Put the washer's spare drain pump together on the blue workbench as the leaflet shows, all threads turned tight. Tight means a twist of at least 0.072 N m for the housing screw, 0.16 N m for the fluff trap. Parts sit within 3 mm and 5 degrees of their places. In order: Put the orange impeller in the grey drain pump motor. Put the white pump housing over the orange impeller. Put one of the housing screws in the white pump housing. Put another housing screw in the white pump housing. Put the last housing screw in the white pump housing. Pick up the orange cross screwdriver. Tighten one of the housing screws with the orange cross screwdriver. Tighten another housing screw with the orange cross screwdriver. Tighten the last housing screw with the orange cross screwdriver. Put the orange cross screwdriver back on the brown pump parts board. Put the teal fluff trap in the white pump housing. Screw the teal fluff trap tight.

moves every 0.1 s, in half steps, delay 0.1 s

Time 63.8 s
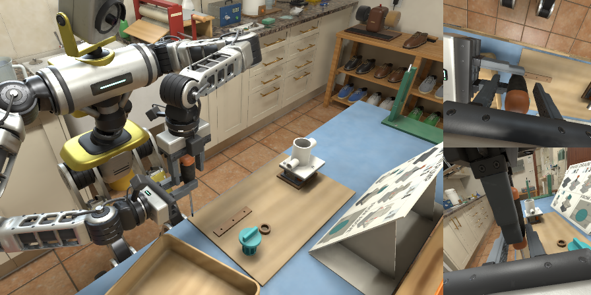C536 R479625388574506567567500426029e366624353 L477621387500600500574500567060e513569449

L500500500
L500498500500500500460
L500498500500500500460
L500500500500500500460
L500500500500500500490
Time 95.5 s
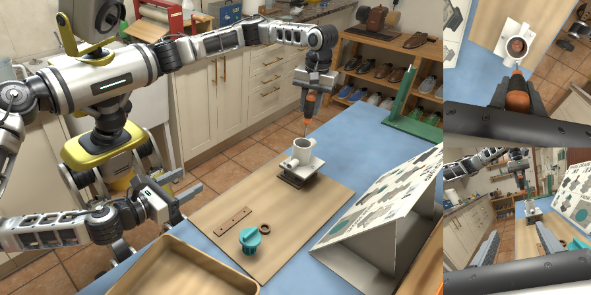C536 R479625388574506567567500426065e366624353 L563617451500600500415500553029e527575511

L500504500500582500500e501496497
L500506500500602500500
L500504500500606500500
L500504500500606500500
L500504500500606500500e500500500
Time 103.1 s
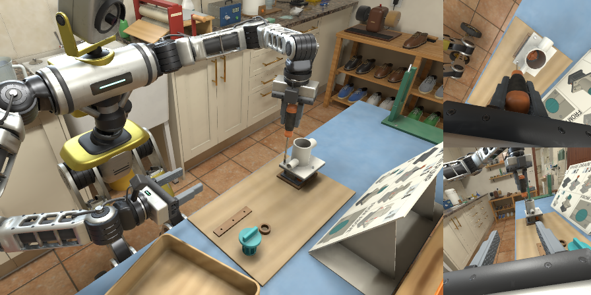C536 R479625388574506567567499426065e366624353 L546617435500600500578500437029e528575504

L499504498500616500500
L502504499500618500500e500500500
L500504500498618501500
L500504500498616501500
L500504500498616501500
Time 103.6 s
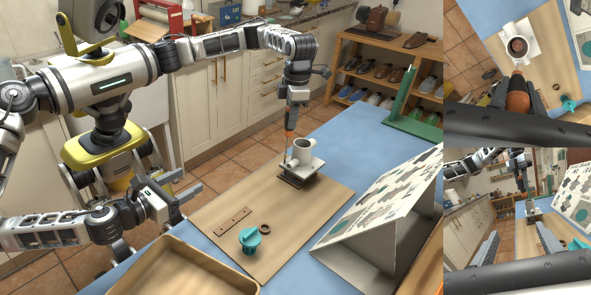C536 R479625388574506567567500426065e366624353 L546617435500600500492500400029e528575504

L500504500500608500500e500500500
L500504500500570500500
hold
hold
hold
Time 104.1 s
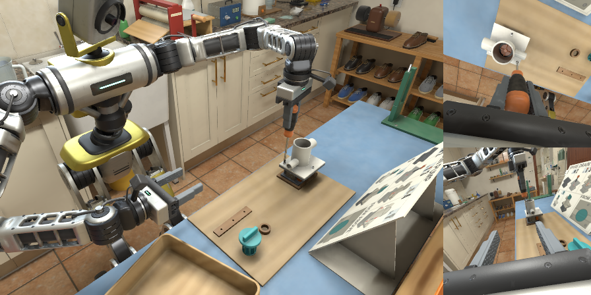C536 R479625388574506567567500426065e366624353 L546617435500600500435500424029e528576504

L500496500
L500490500500492500500
L500488500500452500500
L500494500500410500500
L500498500500390500500
L500500500500386500500e498490501
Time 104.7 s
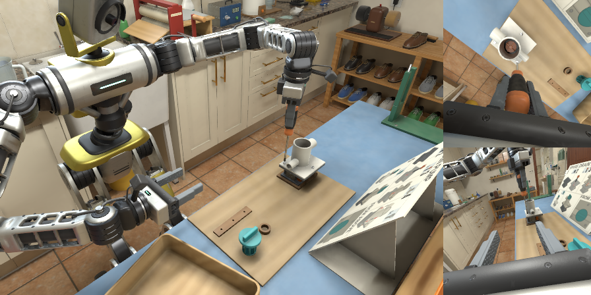C536 R479625388574506567567500426065e366624353 L546616435500600500485500401029e528576504

L500500500500386500500
L499498498500386500500
L500500500500384500500
L500500500500384500500e498492501
L500500500500384500500
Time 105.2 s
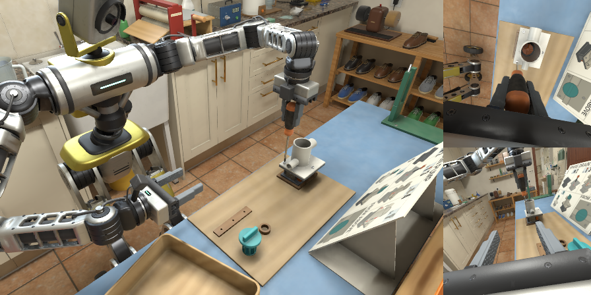C536 R479625388574506567567500426065e366624353 L546616435500600500579500439029e528574504

L500498500500386500500
L500500500500386500500
L500500500500384500500
L500500500500384500500e498492501
L500500500500384500500
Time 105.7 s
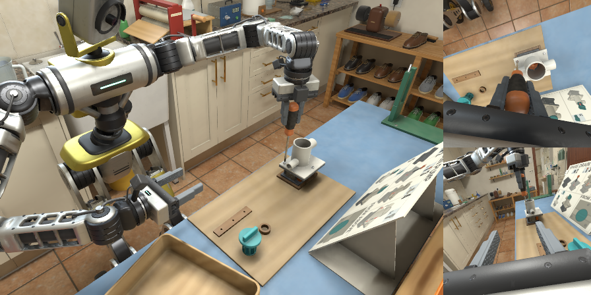C536 R479625388574506567567500426065e366624353 L546616435500600500591500540029e528573504

L500498500500384500500
L500500500500386500500e498492501
L500500500500386500500
L500498500500384500500
L500500500500384500500
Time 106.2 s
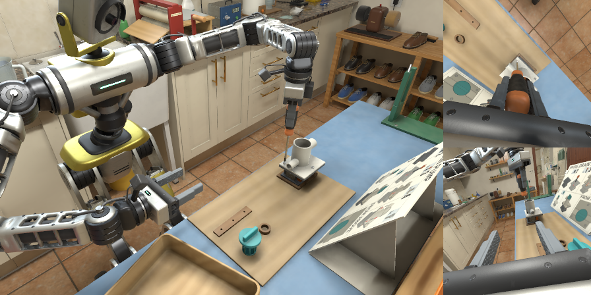C536 R479625388574506567567499426065e366624353 L546616435500600500508500600029e528572504

L500500500500386500500e498492501
L500500500500386500500
L500500500500392500500
L500508500500432500500
L500514500500482500500
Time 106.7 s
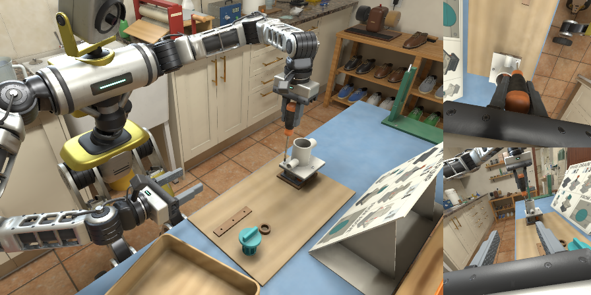C536 R479625388574506567567500426065e366624353 L546616435500600500427500569029e527571504

L500510500500542500500
L500504500500590500500e500502500
L500504500500612500500
L500504500500618500500
L500504500500618500500e501504502
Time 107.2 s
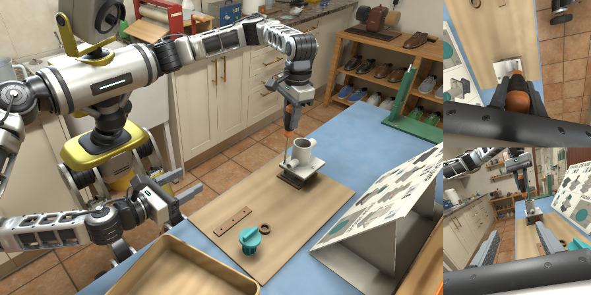C536 R479625388574506567567500426065e366624353 L546617435500600500479500598029e528572504

L500504500500618500500
L500504500500618500500
L503504501500618500500e501504502
L503504501500616500500
L502504499500616500500
